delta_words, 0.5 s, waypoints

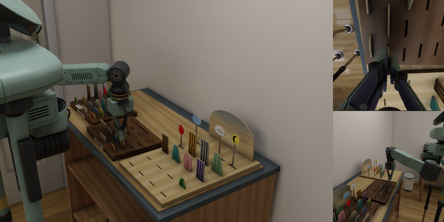R -164 689 1280, 0 100 0, 86 0 51, 3. Base. Camera 784, 0 42 91, 100 -1 0

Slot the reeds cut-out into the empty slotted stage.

R left 1 down 9 away 1 tipaway 0 close 3 B500500500
